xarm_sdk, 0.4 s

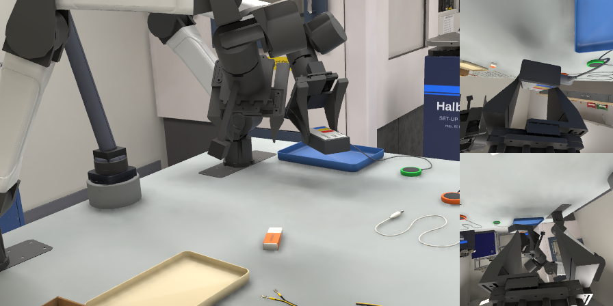R 314 44 153, -35 63 -70, -89 -46 3, 66. L 277 298 87, 58 -39 -72, 57 82 1, 52. Camera 910 -679 392, -64 72 -27, 76 65 -7
right.set_servo_cartesian([314.1, 44.2, 153.2, 177.2, 45.8, -64.7])
right.set_gripper_position(744)
left.set_servo_cartesian([277.0, 297.6, 87.5, 179.1, 44.2, 144.8])
left.set_gripper_position(586)

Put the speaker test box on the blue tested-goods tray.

right.set_servo_cartesian([313.8, 43.9, 153.6, 177.3, 45.9, -64.6])
right.set_gripper_position(740)
left.set_servo_cartesian([230.1, 370.4, 78.6, 179.6, 43.3, 157.0])
left.set_gripper_position(473)
